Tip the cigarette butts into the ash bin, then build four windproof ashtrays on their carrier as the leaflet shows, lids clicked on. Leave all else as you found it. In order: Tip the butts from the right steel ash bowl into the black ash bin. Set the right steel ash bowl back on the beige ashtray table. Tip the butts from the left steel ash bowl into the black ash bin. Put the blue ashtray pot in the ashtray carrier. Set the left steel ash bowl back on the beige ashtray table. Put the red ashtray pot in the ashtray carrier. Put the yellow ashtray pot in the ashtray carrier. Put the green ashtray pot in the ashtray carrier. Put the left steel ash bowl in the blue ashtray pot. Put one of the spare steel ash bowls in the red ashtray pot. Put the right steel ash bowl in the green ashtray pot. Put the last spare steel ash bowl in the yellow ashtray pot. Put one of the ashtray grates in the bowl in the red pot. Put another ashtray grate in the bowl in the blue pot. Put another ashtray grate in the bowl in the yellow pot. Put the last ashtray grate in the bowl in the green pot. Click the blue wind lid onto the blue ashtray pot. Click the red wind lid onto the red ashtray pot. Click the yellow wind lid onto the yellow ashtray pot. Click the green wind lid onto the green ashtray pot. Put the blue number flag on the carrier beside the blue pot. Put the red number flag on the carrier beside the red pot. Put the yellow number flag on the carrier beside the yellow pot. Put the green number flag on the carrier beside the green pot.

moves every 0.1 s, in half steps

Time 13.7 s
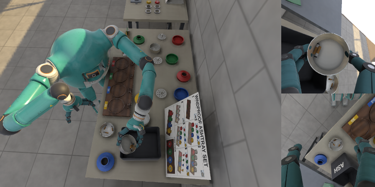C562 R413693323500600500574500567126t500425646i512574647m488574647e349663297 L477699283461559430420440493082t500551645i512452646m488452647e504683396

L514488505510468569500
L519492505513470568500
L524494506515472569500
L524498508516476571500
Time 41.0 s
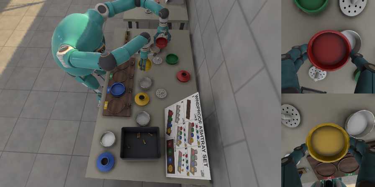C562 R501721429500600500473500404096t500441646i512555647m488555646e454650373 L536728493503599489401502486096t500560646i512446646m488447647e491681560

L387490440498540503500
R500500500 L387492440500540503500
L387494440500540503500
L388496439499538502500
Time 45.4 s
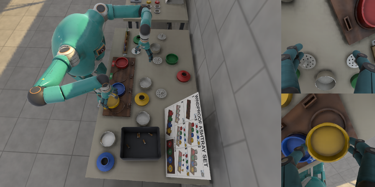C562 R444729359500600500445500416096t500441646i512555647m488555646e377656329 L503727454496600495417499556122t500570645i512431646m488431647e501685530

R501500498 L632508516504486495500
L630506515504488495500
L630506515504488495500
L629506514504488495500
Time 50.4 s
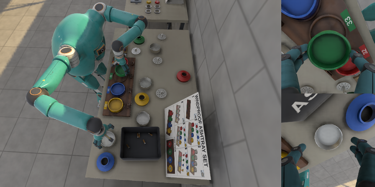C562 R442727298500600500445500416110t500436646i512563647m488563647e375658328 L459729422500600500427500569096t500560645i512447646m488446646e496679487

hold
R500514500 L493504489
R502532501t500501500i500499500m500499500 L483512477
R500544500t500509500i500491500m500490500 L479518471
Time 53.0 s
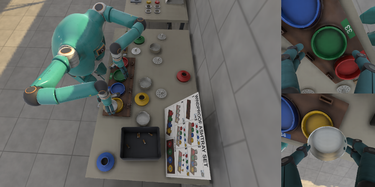C562 R445722348500600499539499408083t500447646i512548646m488547646e372656329 L457728419500600500427500569118t500568645i512433646m488433646e494679482

R512498635502426501500 L564466567t500492501i500504501m500503501
R511502633502426501500e574484499 L582486584t500498500i500502500m500501500
R509504613502438501500 L589500591t500497501i500503501m500503501
R505502585500454500500 L589504594t500491502i500508502m500508502
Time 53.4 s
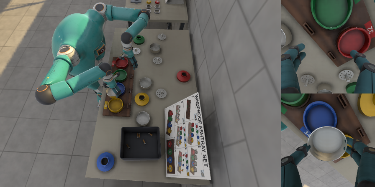C562 R447723375500600499579500439083t500447646i512548646m488547646e387653329 L475725438500600500427500569110t500564646i512437647m488436647e501678504

R500504548503474500500 L589504594t500484502i500513502m500513502
R499502517503490500500 L590504593t500502500i500499500m500498500
L590504593t500508498m500495498
L592502594i500492498
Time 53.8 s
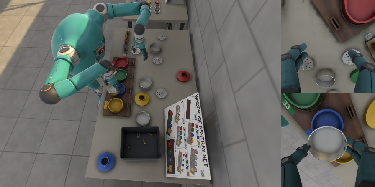C562 R447723379500600500584500445083t500447646i512548646m488547646e392653329 L495726458500600500427500569106t500562646i512439648m488439648e502679530

L591502595
L589504594
L589504591
L585502589e473486560
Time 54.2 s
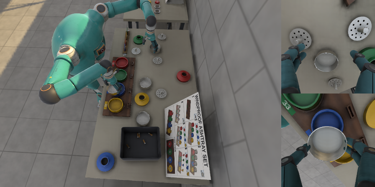C562 R447723379500600500584500445083t500447646i512548646m488547646e392653329 L515726479499600499427500569110t500564645i512437646m488437646e496678549

L572502576501500498500e479486544
L554502557
L533502533
hold
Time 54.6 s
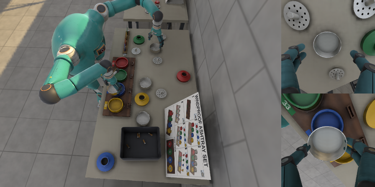C562 R447723379500600500584500445083t500447646i512548646m488547646e392653329 L525727490500600500427500569110t500564645i512437646m488437646e492676557

hold
hold
L500500500
R504502505 L500506500
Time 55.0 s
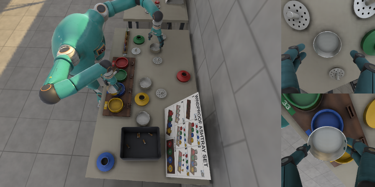C562 R447723379500600500584500445083t500447646i512548646m488547646e392653329 L525727490500600500427500569110t500564645i512437646m488437646e492676557

R515510519 L503522500
R524516531 L506538499t500492500i500507500m500506500
R522518530 L506544499t500485500i500513500m500512500
R516516522 L503542500t500487500i500513500m500512500
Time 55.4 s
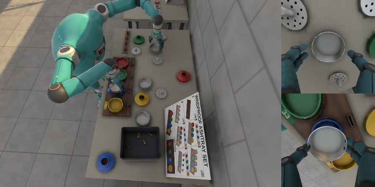C562 R451727385500600500584500445083t500447646i512548646m488547646e401653331 L526735489500600500427500569092t500554645i512445646m488445646e493679557

R506516512 L500538500i500513500m500512500
R502518504 L497528500i500513500m500512500
R500518500 L500518500t500507500i500501500m500501500
R500516500 L500508500t500498501i500505500m500503500
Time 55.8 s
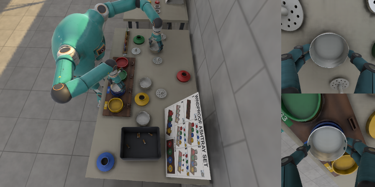C562 R452730386500600500584500445083t500447646i512548646m488547646e404654331 L526740489500600500427500569088t500556645i512451646m488452646e492682557

R500516500 Lt500488501i500508500m500506500
R500516500 Lt500484501i500513500m500512500
R500518500 Li500513500m500512500
R499516502 L500500500t500482499i500519499m500518499
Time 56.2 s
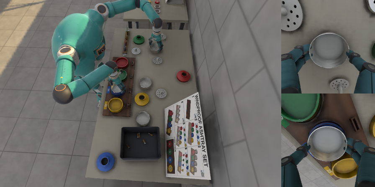C562 R452734386500600500584500445083t500447646i512548646m488547646e405656331 L526740489500600500427500569084t500554646i512453646m488453646e492682557

R500508500 Lm500517499
hold
R500500500502500501500
hold
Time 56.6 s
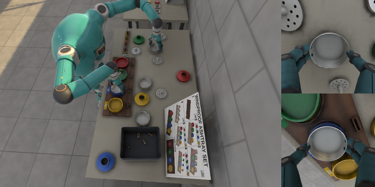C562 R452735386500600501584500445083t500447646i512548646m488547646e405656331 L526740489500600500427500569083t500554645i512454646m488454647e492682557

hold
Rt500512500i500490500m500490500 L492474497
R500500500t500503500i500498500m500498500 L480448490
Rt500499500i500501500m500501500 L457432474
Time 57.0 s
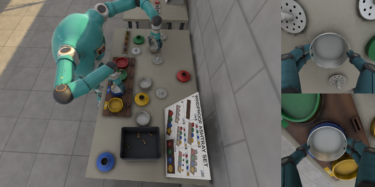C562 R452735386500600501584501445085t500446645i512549646m488547646e405656331 L523733488500600500427500569083t500554645i512454646m488454647e492680557

R500498500t500498500i500503500m500503500 L434430464
R500496500t500497500i500503500m500503500 L434442464
R500490500t500496500i500505500m500507500 L448462472
R500472500t500491500i500511500m500512500 L474480485
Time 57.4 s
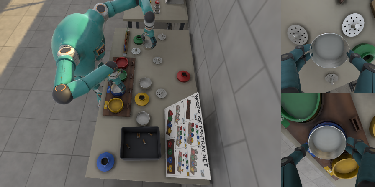C562 R452733386500600501584501445094t500442645i512553647m488553647e405656331 L510722481501600500427500569083t500554645i512454646m488454647e494675554

R504454501t500494500i500509500m500510500
R528450506t500497500 L498500499
R556456516501500498500t500501500i500501500m500501500
R584476525502500497500t500498500i500503500m500503500e568486527
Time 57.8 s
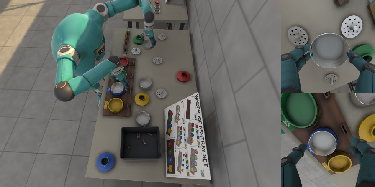C562 R460723388501600502584500445105t500438645i512560647m488560647e408653333 L510721481500600500427500569083t500554645i512454646m488454647e494675553

R606496529504500498500t500498500e586492536 L502500501
R615508531504500498500
R615512531502500497500
R614512530502500497500
